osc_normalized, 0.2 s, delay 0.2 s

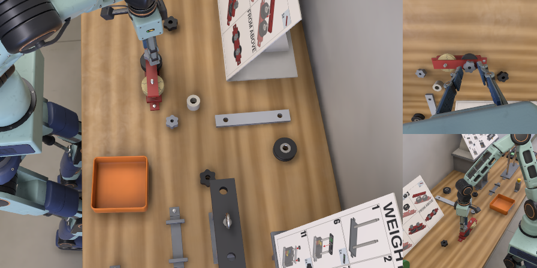R 377 141 79, 2 0 -100, -25 97 0, 43. Base. Camera 426 -569 1183, 5 39 -92, 100 -10 1

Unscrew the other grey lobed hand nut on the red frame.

[-0.004, 0.004, -0.001, 0.013, 0.009, -0.607, 0.38, 0.000, 0.000, 0.000]
